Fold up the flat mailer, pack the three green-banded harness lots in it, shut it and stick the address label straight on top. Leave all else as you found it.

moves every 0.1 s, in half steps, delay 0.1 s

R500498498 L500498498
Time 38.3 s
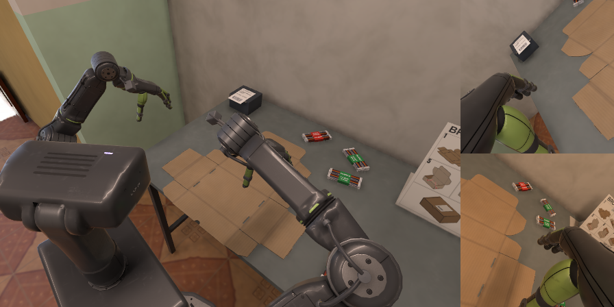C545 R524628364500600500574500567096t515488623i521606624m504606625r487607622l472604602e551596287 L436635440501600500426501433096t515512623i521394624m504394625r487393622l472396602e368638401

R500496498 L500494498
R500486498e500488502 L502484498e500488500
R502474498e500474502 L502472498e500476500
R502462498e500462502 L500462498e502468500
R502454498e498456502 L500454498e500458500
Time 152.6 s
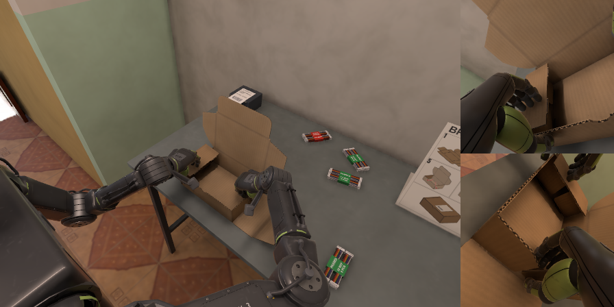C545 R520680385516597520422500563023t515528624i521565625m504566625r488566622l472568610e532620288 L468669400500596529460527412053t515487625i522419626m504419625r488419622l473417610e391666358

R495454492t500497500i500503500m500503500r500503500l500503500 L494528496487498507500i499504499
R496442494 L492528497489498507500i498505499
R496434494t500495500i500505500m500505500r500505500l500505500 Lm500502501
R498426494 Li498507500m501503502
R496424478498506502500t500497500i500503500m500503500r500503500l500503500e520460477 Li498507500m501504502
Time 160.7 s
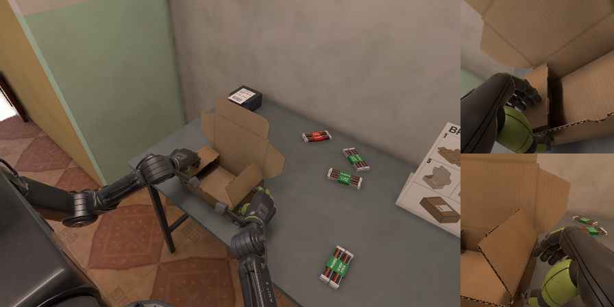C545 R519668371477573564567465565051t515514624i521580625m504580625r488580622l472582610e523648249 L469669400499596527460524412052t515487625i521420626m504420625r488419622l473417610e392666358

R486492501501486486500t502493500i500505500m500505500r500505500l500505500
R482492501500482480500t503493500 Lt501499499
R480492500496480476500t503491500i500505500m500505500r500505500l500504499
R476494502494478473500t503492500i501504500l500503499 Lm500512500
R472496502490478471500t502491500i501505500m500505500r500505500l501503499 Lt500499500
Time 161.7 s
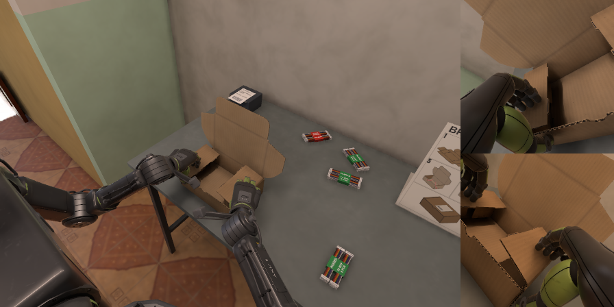C545 R510667370505593536513463592077t517500624i521592625m503592625r488589622l473590609e535631261 L469669399499596527460524412052t515487624i521420626m504419625r488419622l473417610e392666358

R498520506472458472500t498512500r500496500l500497501
R511520507481450482500t499509500i500496500m501495500
R521516510489444489500t500509500i500495500m501493500r500495500l500496500
R523512512492448495500t500504500i500497500r500499500l500496500
R521508514494456500500t500499500i500499500m500497500r500499500
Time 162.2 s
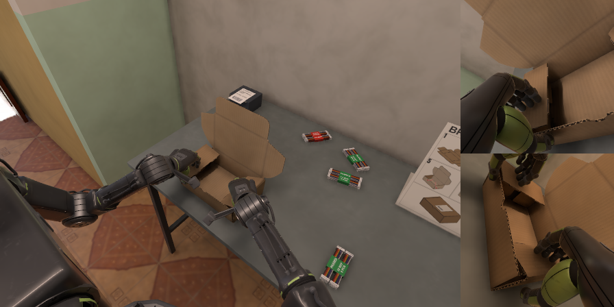C545 R512670372509596527469477592055t516515625i521584626m504587625r488584622l473585609e539619267 L469669399499596527460524412052t515486625i521420626m504419625r488419622l473417610e392666358

R517504517492464503500r500499500e500476530
R513502517489466507500t500498500m500499500r500499500e492510529
R507502519487466513500 Lt500499499
R502502520485468517500r500499500
R500502520487470517500
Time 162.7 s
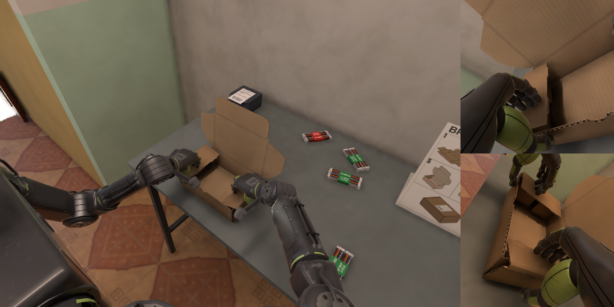C545 R515671376493598518440481578056t516513625i521584626m504585625r488584622l473584609e537616278 L469669399499596527460524412052t515486624i521420626m504419625r488419622l473417610e393666358

R501502518489472513500
R499506516494478500500
R497512514503482484500r500499500
R497518508510488475500
R498520504516494471500t500504499i500496499m500495500l500499500
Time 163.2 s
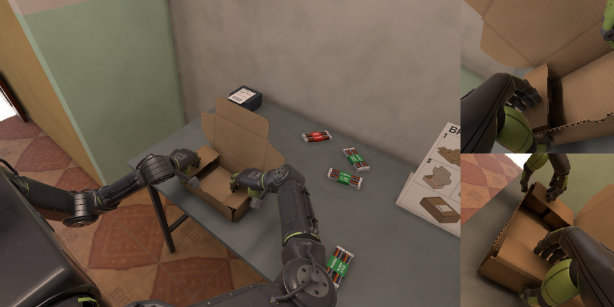C545 R514673380491599514426484565056t516513625i521585626m504585625r488583622l473584609e533618287 L469669400499596527460524412052t515487624i521420626m504420625r488419622l473417610e393666358

R498520500522500476500r500499500l500496500
R500514498525504484500t500504500i500494500m500495500l500495500 Lt501499501
R504514496523504488500t500504500i500494500m500496500l500494500e511506465
R504512498523504486500t500504500i500494500m500496500r500499500e508504469
R506512496520504479500t500504500i500494500m500496500l500496500
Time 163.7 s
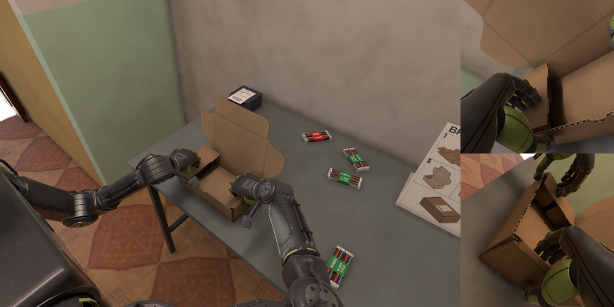C545 R516678380511593535424485563044t516519624i521580625m504578625r488582622l473577609e536620278 L469669399499596527460524412052t515487625i521420626m504420625r488419622l473417610e392666358

R510512495518504473500t500504500i500494500m500496500l500497500
R510506499514502479500t500504500i500494500m500497500r500499500l500496500
R502502500t500504499i499494499m500496500l500496500
Rt500505499i499493499m500496500r500498499l500496500
Rt500506499i499493499m500496500l500497500 Lt500499500
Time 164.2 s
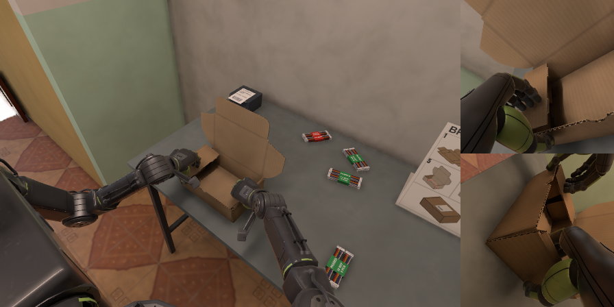C545 R518679380524587543423489563034t516525624i521575625m504573625r488581622l472572609e537619275 L469669399499596527460524412052t515487625i521420626m504420625r488419622l473417610e392666358

Rt500506499i500493499m500496499l500498500 Lt500499499
Rt500506499i500492499m500496499r500499500l500498500 Lm500511500
Rt500506499i500492499m500495499r500499500l500498500
Rt500507498i500491498m500495499l500498500
R500496500498500500500t500508498i500491498m500495499r500498500l500498500
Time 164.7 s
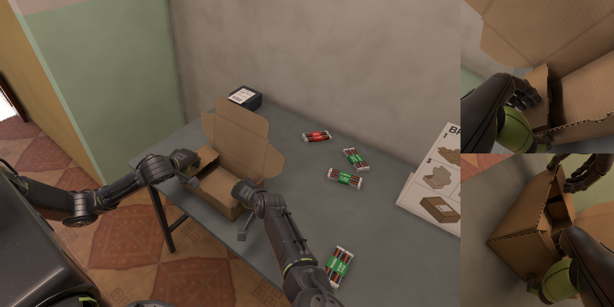C545 R518679380524587543423489563024t516531623i521571625m504569625r488578621l472568609e537619275 L469669400499596527460524412052t515487624i521420626m504420625r488419622l473417610e392666358

R500492500496500504500t501509497i500490498m500495499l500498500
R500492502496500504500t501510497m500494499
Rt501511497i499490498r500498500l500498500
Rt501512497i499489498m500494499
Rt501514496m500494498r500498500
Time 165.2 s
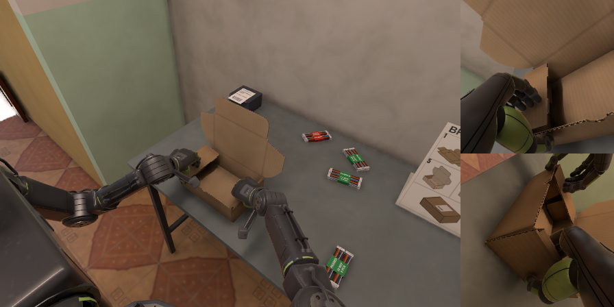C545 R518679380522588541424490564021t516533623i521569625m504567625r488575621l472565609e537619275 L469669400499596527460524412052t515487624i521420626m504420625r488419622l473417610e392666358

Rt501515495i500488497m500493498r500498500l500499500 Li500500499
Rt501517494i500487496m500492497r500498500l500498500
Rt502518494i500486497r500498500
R498496500t502519493i499486496m501492497r500498500
R498494500t502520492r500497500 Lt500499501
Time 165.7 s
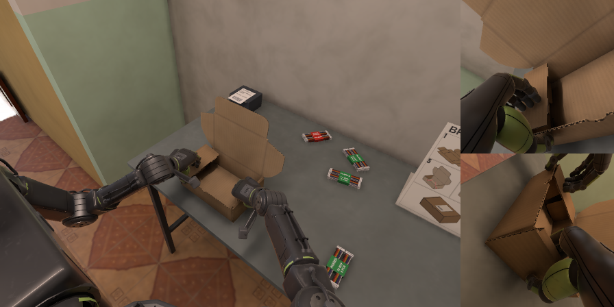C545 R518679380522588541424490564017t516534623i521567625m504566625r488573621l472563609e537619275 L469669400499596527460524412052t515487624i521420625m504420625r488419622l473417610e392666358

R498492502t502521492i499485496m501491498l500499500 Li500500501
Rt502521491i499485495m500490497r500497500 Lm501510501
Rt503522491i499484495r500497500l500499500
R496496502t503524490i499484495m500490496r500497500l500498500 Lt501499500
Rt503525489i500484495m500490496r500497500
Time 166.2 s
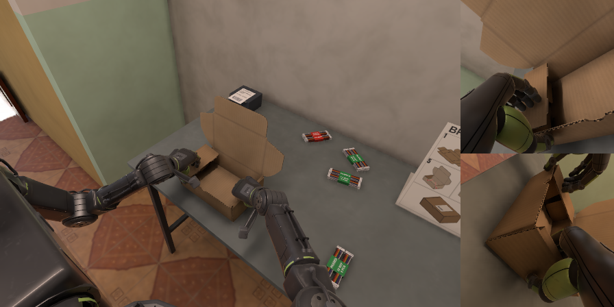C545 R518678380522588541424490564015t516535622i521565625m504565625r488568621l472562609e537619275 L468669400499596527460524411052t515486625i521419626m504419625r488419622l473417610e392666358

Rt503526489i500483495m500489496r500497499
Rt504527488i499483494r500497499l501498499 Li500501499
Rt504528487m501490496r500497499 Lt500499499
Rt504529486i499483494r500498500 Lm502511500
Li500499500
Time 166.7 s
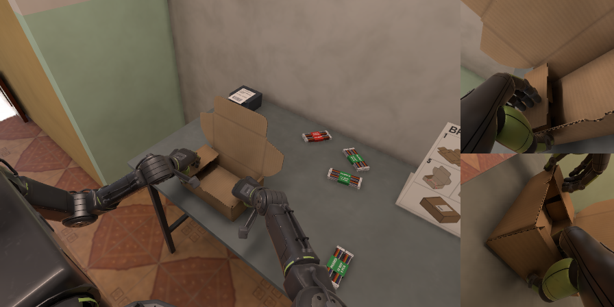C545 R518678380522588541424490564013t516536622i521563625m504563625r488564620l472561609e537618275 L468669400499596527460524411051t515486624i521421625m504419625r488419622l473417610e392666358

R496494502t504530485i499482493m500489495r500498500
R496492502t505531484
hold
Rt505532483i500481492m501489495r500497500l500498500 Lm501510500
hold
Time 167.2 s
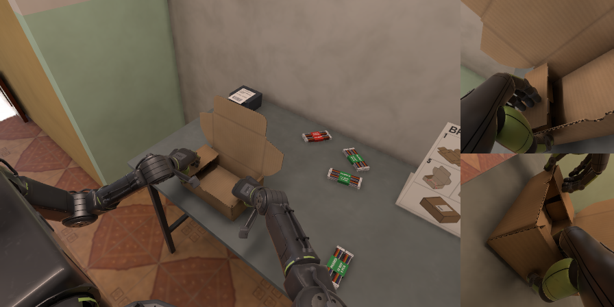C545 R518678380522588541423490563011t515537622i520562625m504563625r488563621l472561609e538618275 L468669400499596527461524411052t515486624i521420625m504420625r488419622l473417610e392666358

Rt506533482i500481492m501488495r500497499 Lt501500500
Rt506534482i499481492r500496499l500497499
hold
hold
R494504502506502496500 Li500500501m500510501
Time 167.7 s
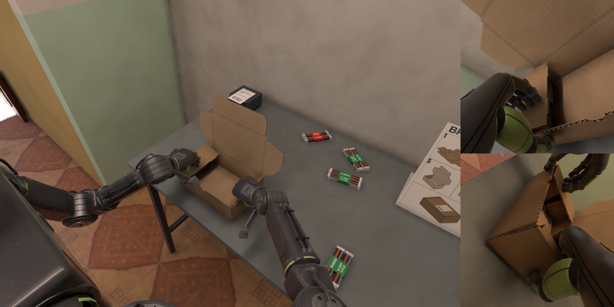C545 R518678379523588541423490563010t516537622i521562625m504562625r487562621l472561609e538618275 L468669400499596527461524411052t515487624i521420625m504420625r488419622l473417610e392666358

R494514502513504491500t505528486i500484494m500491495 Lt500499501
R494518502515504489500t504521491i500489496m500493496r500498499l500498500
R492516501515502489500t503515494i499492497m500494497
R492520501513500491500t502512496i499494498m500496498r500499500l500499500
R492526501509500493500t502510497i499496499m500497499e494520494 Lt500500499
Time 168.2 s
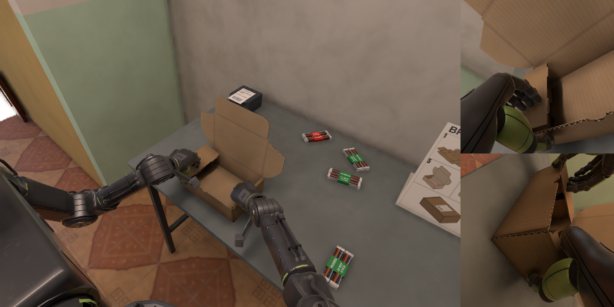C545 R519680380531581550424490564010t515536622i521561624m504561625r487562621l471560609e538620273 L469669399499596527460524412052t515486625i521420626m504419625r488419622l473417610e392666358

R494530500506502494500t503509498i500498500r501500500l501500500e494520496
R494532500504502496500t503509498m500499500e492524493 Li500500499
R496536498502500496500t502509498i500496499m500498500
R496542498502500496500i500497499 Lm501512500
Rt502509497
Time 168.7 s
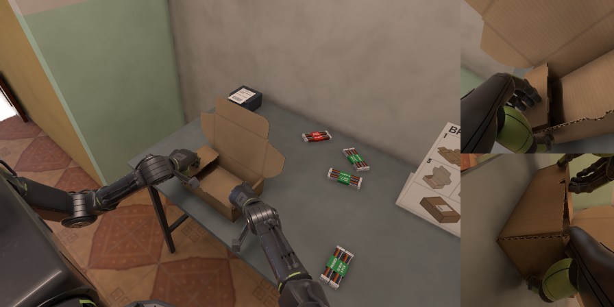C545 R518681380534577554424488564013t514532624i521559624m504560624r488561621l472560609e537623271 L468669399499596527460524412052t515486624i521420625m504418626r488419622l473417610e392666358

Rr499501501
R498540498 Lm500513499
Rt503509498
Rm500501500r500499500
Lm500511500
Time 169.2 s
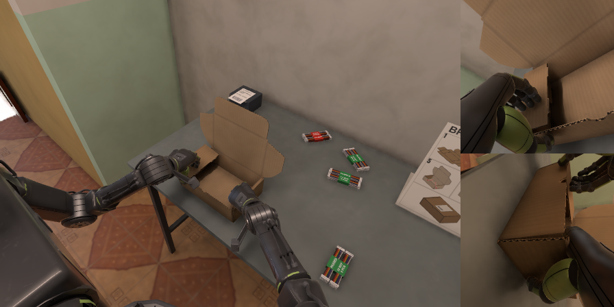C545 R517682380534578553425488565013t513532623i521559624m504560624r487562622l472560609e537623272 L468669399499596527460524412052t515487624i521420625m504421625r488419622l473417610e392666358

Rt504513496i500498499m500499499r500498499
R500530496505498492500t505526490i500491497m501495498r500497499l500499500 Lm500510500
R502524496t507539480i499483493m501491496r501495498 Lt499499501
R500518498507498492500t507539479 Lm500508501
R500512498t507540478i499482492m500490496l501497499
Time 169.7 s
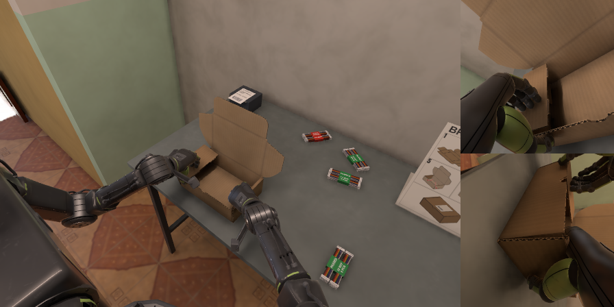C545 R518682380535578552425490565004t514535623i519553622m505555622r488558620l472560609e536624271 L468669399499596526460524411052t514488625i521420625m504422624r488419622l473417610e392666358

Lt500498500
Lm501506502
R498516498t507539478l500499500 Lt501497500
R498520498i503485493 Lm501505502
R498526498 Lm501504502
R498532498i500486493 Lt501497499
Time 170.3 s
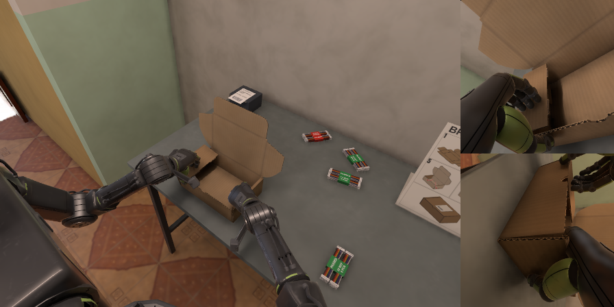C545 R518682380536577553425490565004t514536623i523553622m504555623r488558620l473559609e536625271 L468669399499596526460524411052t515488625i521420625m504422625r488419622l473417610e392666358

R498536498i494488494l500498500 Lm501504502
R498540498
R498544498i500486494 Lt501498500m501504502
R498548498l501497499
hold
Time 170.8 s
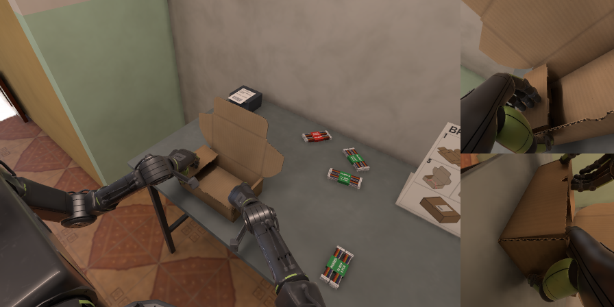C545 R518682380536577552425490566004t513535623i520553622m504555623r488557620l472558609e536625271 L468669399499596526460524411051t515486624i521420625m504421625r488419622l473417610e392666358

Ri497487493 Lm500504502
hold
Ri496488494 Lt500499500m500503502
hold
Lm501503502
R498548498t507537480i497489494r500499500
R498550498t506530486i497493496m500496498r500500501l500498500
Rt505523491i497496498m500498500r499501501l500499500 Lm501502502
Rt504519493i498498499m500499500
Rt504517494i500499500m500500501 Lt500500501
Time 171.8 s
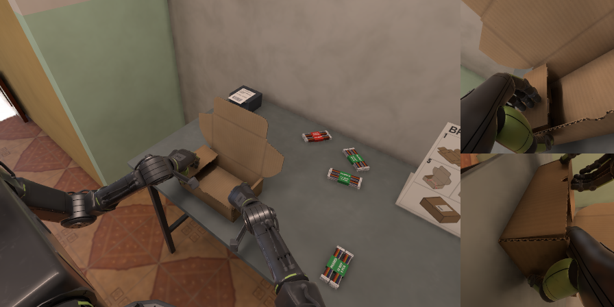C545 R518682380535578552425490566005t512535623i521553622m504555623r488558621l472558609e536625272 L468669399499596527460524411051t515486624i521420625m504420625r488419622l473417610e392666358

Rt504515495i500500501m500501500
Rt504513496i500501500
Rt504512497i500501500m500501500
Rt504512497i500501500 Lt500500499m501501502
Rt504512497
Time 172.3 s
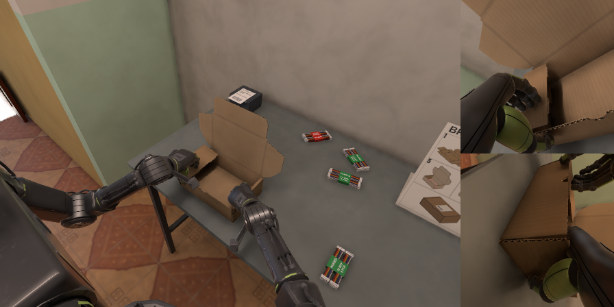C545 R517682380535577553425489565007t512533623i521554623m504556623r487558621l472558609e536625272 L468669399499596526460524411051t515486625i521420625m504421625r488419622l473417610e393666358

Rt504512497i500501500
Rt504511497 L498526502492504505500t500503500i500497500m501497502r500497500l500497500
L494526504493516510500
L492526505495530514500t500506500i500495500m501493502r500495500l500496500
L487524507495538514500t500504500m501492502
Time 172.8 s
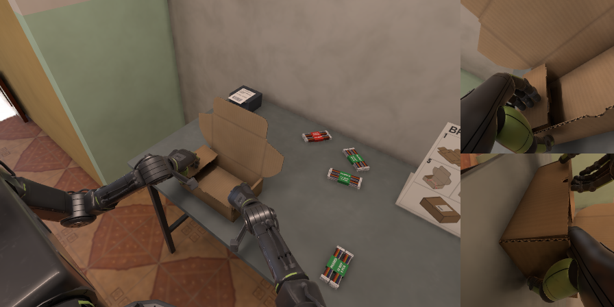C545 R517682380535577553425489565009t512532624i521555623m504556624r487558621l472557609e536624272 L467670399498596527453523415055t515489624i521417625m504420624r488417622l473414610e389666360

L487522509497538514500t500505500i500496500m501490503r500496500l500497499
L487522511497538512500t500504500i500497500m501488503r500496500l500497499
L489520511495536512500t500504500i500496500m501486503r500496500l500496499
L487520511495534510500t500504500i500495500m500484502r500496500l500496499
Ri500501501 L487520513493534510500t500504500i500495500m500483502r500496500l500497499
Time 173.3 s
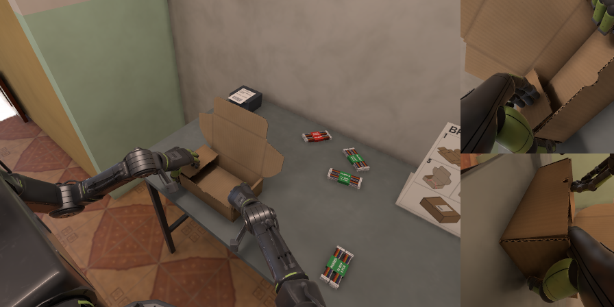C545 R517682380535577553425489565009t512532624i521555623m504556624r487558621l472557609e536624272 L464670400499595530428520434067t515495624i521411625m505415625r488411622l472409608e380663366

L487520513493532508500t500505500i500496500m500482501r500496500l500497499
Rm500501500 L487520513496532506500t500506500i500495501m500487500r500495500l500496498
R502546494 L487518515496534506500i501495501m500500499r500496500l500496498
L487518517496540506500t500504500i501496500m499506499r500496500l500496498
L490518525500554504500m499507499
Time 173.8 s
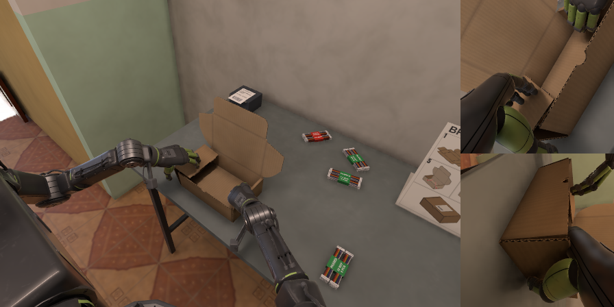C545 R517683380535577553425489565010t512532624i521556624m504557624r487558621l473557609e536624272 L461671403507596528409518462090t515503624i520400625m504395626r488404622l473405607e365657373

L492518529502564504500t500499500i501504501m500505500r500501500l499498499
L498516526500554502500i501505501m501507501
L507516519496536502500t500495500i501508501m501507501r500504500l499501501
L511516513496524504500i501508501m501507501
L511518513494520506500t500495500i501507501m501506501r500504500l500502501
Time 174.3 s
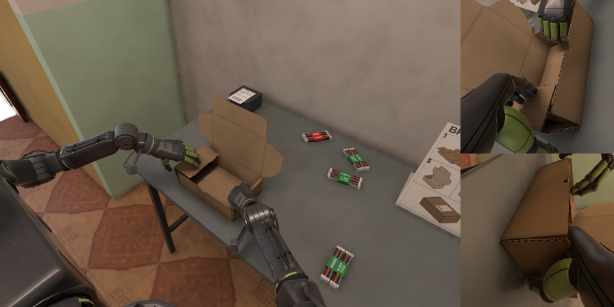C545 R517682380535577553425489565010t512532624i521556624m504557624r487558621l473557609e536624271 L461671408521595524402521504084t515501624i520402625m503402625r488405622l472406607e358646382

L509518511492518505500i501507501m501506501r500504500
L509520511492516505500t500494501m501502501r500505500l500503501
L511522511493514508500t501479500i500513501m501506501r500504500l500503501
L511522511493514510500t502472498i500516501m500507501r500503500l500503501
L513524511493516510500t503464492i499523499m500511500r500503500l500503501
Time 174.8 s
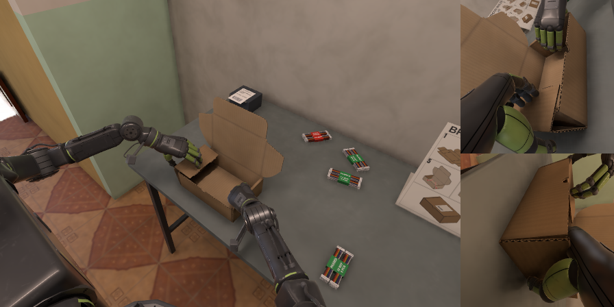C545 R517682380535577553425489565010t512532624i521556624m504557624r487558621l473557609e536624272 L463670410525595516404523517068t515491625i521408625m504409625r488411622l472409609e360645384

L513526513491520511500t503465489i499527497m500514499r500506500l500506500
L515526513491522513500t502467490i500527497m500515499r500506500l500506500
Rm500499500 L519516512489524511500t501482493i500520496m500516498r500513500l500512500
L519502510487526509500t500497500i500511499m500510500r500515500l500513500
L521502508487526509500t500500501i500504500m500504501r500509500l500508500
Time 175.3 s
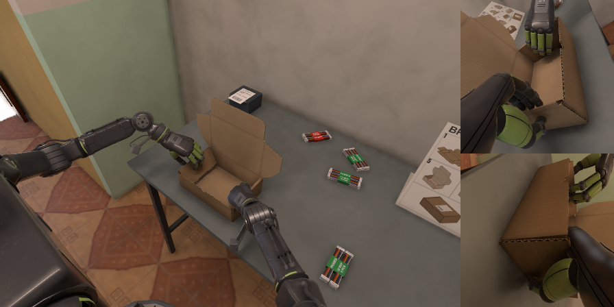C545 R517683381534577553425489565010t512532624i521556624m504557624r487558621l473557609e536624271 L466674412522598504407519532016t517460619i521431624m504426624r488420622l472419609e369643388

L521504508489526509500i500499500m500498500r500496500l500496500
L521506508489526507500t500495498i500497500m500496500l500491500
L522504506492524505500t500496498i500496500m500494500r500490500l500491500
L520506504496522504500t500492497i500501500m500500499r500499500l500500499
L520512500510518501500i500502500m500504500r500505500l500505500
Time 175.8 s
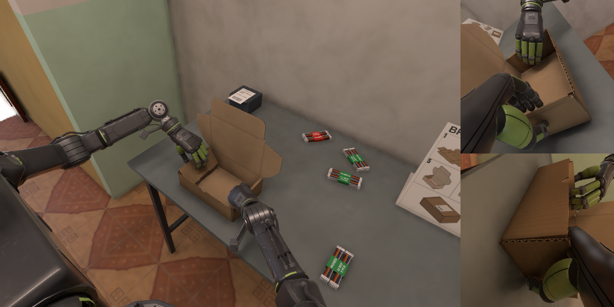C545 R517683381535577553425489565009t512532624i521556624m504556624r487558621l473557609e536624271 L469674414514598489416518551024t517467622i521430624m504426624r488421622l472419610e384638392

L518518497524514496500t497508502i500497501m500503501r500512499l500509500
L516522495529510490500i500496501m500502502r500506499l500505500
L512524497529504484500t497506502m500503501r500506500l500504500
L504520500523498482500t499501500m500499500r500503500l500504500
L498514502518496479500t501486497i500506499m500501499
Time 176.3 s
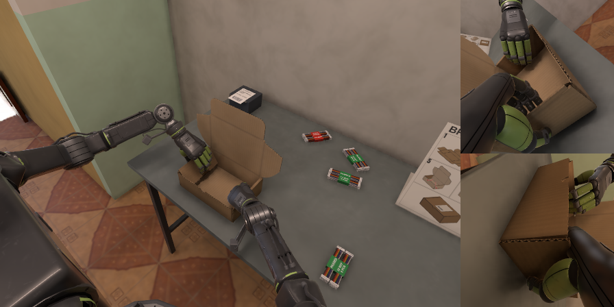C545 R517683381534577553425489565009t512532624i521556624m504556624r487558621l473557609e536624271 L472678414519598506423511563035t515477624i521426625m504429625r488429622l472427609e384640391

L496514504518496479500t503470490i500515497m500504498
L498514506520498481500t505458482i499523494m501511497
L499514508523498484500t506461482i499522493
L502512506527496488500t506465483i499523492m500511497r500502500l500502500
L506508502519498493500t506469485i499523492m500512496r500504500l500504500
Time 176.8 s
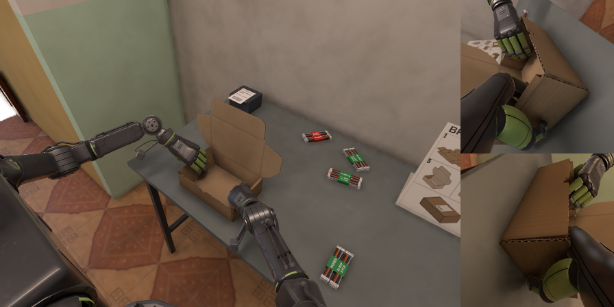C545 R517683381534577553425489565010t512532624i521556624m504556624r487558621l473557609e536624271 L470681416534591525423512563016t515463621i521433624m505433624r488432622l472430609e373645386

Li499523492m500513496r500505500l500505500
L510500501498500502500
Ri500499499 L508498501494500504500t507472485
Lt507471485r500506498
hold
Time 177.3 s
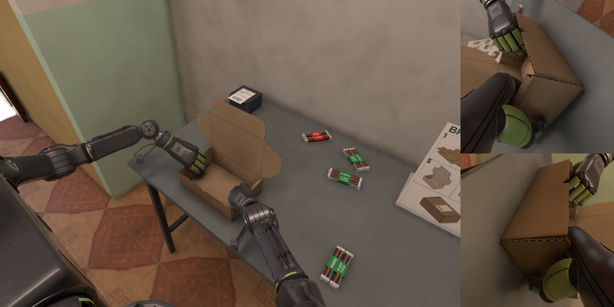C545 R517683380535577553425489565009t512532624i521556623m504556624r487558621l473557609e536624271 L470681417535589531423509563009t515461621i521437624m504437624r488436622l472435609e372646386

hold
hold
L508506499507500492500t507477489i499514495m500508496e488502495
L506514498513498487500t506484494i499510497m500506497r501503499
Ri500500501 L506520496515498485500t506489497i499507498m500504498
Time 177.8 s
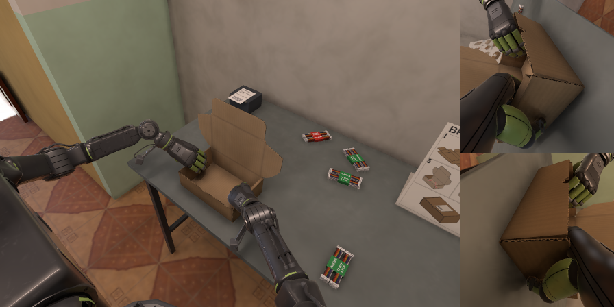C545 R517683380535577553425489565009t512532624i521555623m504556624r487558621l473557609e536624271 L470681417538586534423509563009t515461621i521437624m504437624r487437621l472435609e371646385

L506526498513498489500t506492498i500505498m500503498r500502499
L504530498509498493500t505493498i500505499m500502499r500501500
L502530498506498494500t504493498i500503499m500501500
L502532500506498496500t503494499i500502500m500500501r500499500
L502538500506500496500t499493498i500501500m500498501r500501500
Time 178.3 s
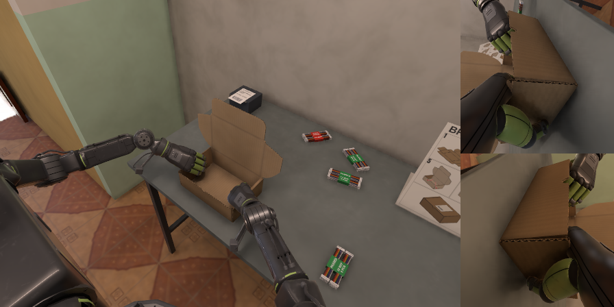C545 R517683380535577553425489565009t512532624i521555624m504556624r487558621l473557609e536624272 L471683417545578543422510562012t517465623i521438624m504437623r488438621l472435609e366649382

L500544498t499494498
L500550498504502498500t499492497i500503499m500501500l500502500
Lt500492498
L500546500506504496500i500502500r500501500
Lt501492498i500501500
hold
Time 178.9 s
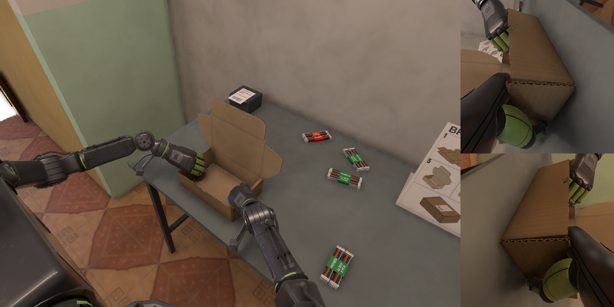C545 R517683380535577553425489565009t512532624i521555624m504556624r487558621l473557609e536624272 L471684417544578544421510561012t515466623i521439624m504438624r487438621l472437609e366649381

Lr500501500
hold
L500544500t501488496i500503499m500501500r500502499
L498538500t503475490i500510497m500505499r500504499
L498532500508504495500t505462480i499518493m500509497r501506498
L500526500t506462479
L500520498t506461478i499519492m501509496l500502500
L500514498509504493500m501508496
L502508498
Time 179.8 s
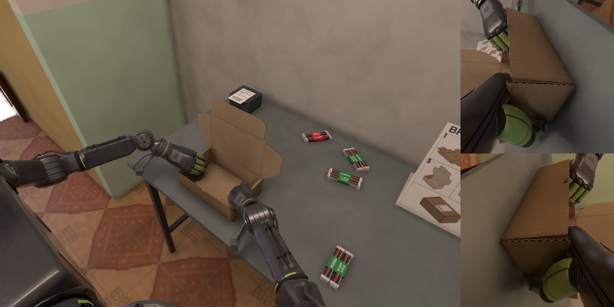C545 R517683380535577553425489565009t512532624i521555624m504556624r487558621l473557609e536625272 L471683417542579545421508560004t516462623i519445623m504443623r488441621l472438609e366649381

Lr500504499
L502508498
L502512498
L502518498r500505498
L502522498
L502526498
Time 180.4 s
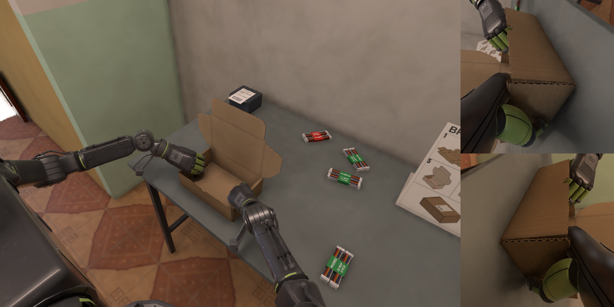C545 R517683380535577553425489565009t512532624i521555624m504556624r487558621l473557609e536625271 L471683417543578546421508560004t516463623i518445623m504443623r488442621l472439609e366649381

L502532498
L502536498
L502540498
L502544498
hold
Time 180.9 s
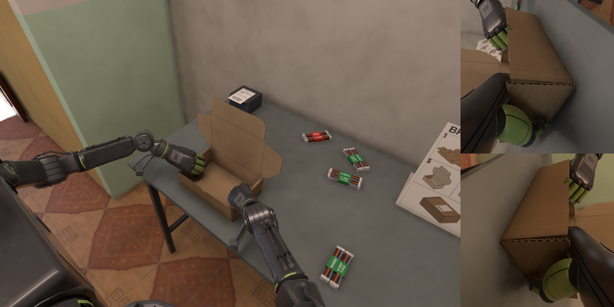C545 R517682380535577553425489565009t512532624i521555624m504556624r487558621l473557609e536624272 L471684417543578546420508560004t515463623i518445623m504443623r487442621l472439609e366649381

L500544498
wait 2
Lt505468484i502511496m500504499r501504499
Lt504475489i502507497m500502499r500503499
Lt503481492i501504499m500501500r500502499
Lt502484494i500502499m500499500
